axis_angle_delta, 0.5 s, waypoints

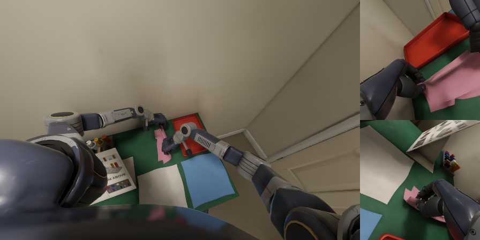R 337 129 65, 0 -1 -100, -45 89 -1, 0, tips 17 51 120, 22 62 126, 4 58 125, -13 53 122, -28 55 109. L 497 230 64, -1 0 -100, -53 85 0, 1, tips 16 -41 124, 22 -56 126, 4 -56 126, -12 -49 121, -28 -51 109. Base. Head 12 56. Camera 104 17 795, 55 12 -83, 21 -98 0

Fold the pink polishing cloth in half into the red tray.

right position: 1.4 -2.5 -1.7; rotation: -0.93 0.05 -0.37 0.1; thumb: 0.0 0.8 -0.4; index: -0.1 -1.5 -0.5; middle: 0.0 -0.5 -0.3; ring: 0.0 -0.1 0.0; little: 0.0 0.0 0.0
left position: 1.5 -2.4 -1.7; rotation: 0.30 -0.91 0.29 0.2; gripper: 0.0; thumb: 0.2 -2.0 -0.9; index: -0.1 1.3 -0.5; middle: 0.1 0.6 -0.3; ring: 0.0 0.0 0.0; little: 0.0 0.0 0.0
base: 0.0 0.0 0.0
